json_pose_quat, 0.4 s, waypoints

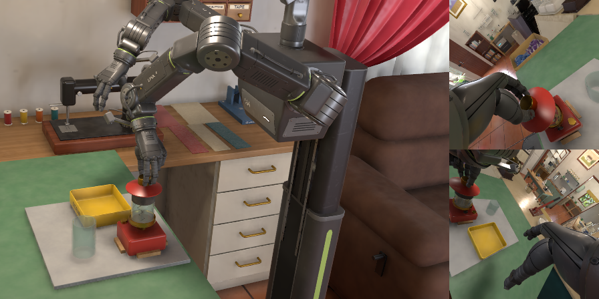R 472 -204 1145, 0 0 -100, 87 49 0, 81, tips 13 -11 103, 20 89 104, 5 90 105, -8 34 56, -18 33 50. L 465 87 1063, 0 0 -100, 9 -100 0, 24, tips 12 -20 104, 20 -58 106, 5 -57 105, -8 -36 47, -18 -35 43. Base. Camera 906 1367 1793, -41 -81 -42, -91 40 11
{"right": {"position": [0.472, -0.204, 1.145], "rotation": [0.002, 0.503, 0.864, 0.001], "gripper": 0.081, "thumb": [0.013, -0.011, 0.103], "index": [0.020, 0.089, 0.104], "middle": [0.005, 0.090, 0.105], "ring": [-0.008, 0.034, 0.056], "little": [-0.018, 0.033, 0.050]}, "left": {"position": [0.465, 0.087, 1.063], "rotation": [0.001, -0.999, -0.044, -0.001], "gripper": 0.024, "thumb": [0.012, -0.020, 0.104], "index": [0.020, -0.058, 0.106], "middle": [0.005, -0.057, 0.105], "ring": [-0.008, -0.036, 0.047], "little": [-0.018, -0.035, 0.043]}, "base": [0.000, 0.000, 0.000]}

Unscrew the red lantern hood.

{"right": {"position": [0.472, -0.203, 1.144], "rotation": [0.002, 0.504, 0.864, 0.001], "thumb": [0.013, -0.010, 0.103], "ring": [-0.008, 0.034, 0.055]}, "left": {"position": [0.465, 0.088, 1.063], "rotation": [0.000, -1.000, -0.032, -0.001], "gripper": 0.027, "thumb": [0.012, -0.018, 0.104], "index": [0.020, -0.059, 0.105], "middle": [0.005, -0.059, 0.105], "ring": [-0.009, -0.035, 0.047], "little": [-0.018, -0.034, 0.044]}}
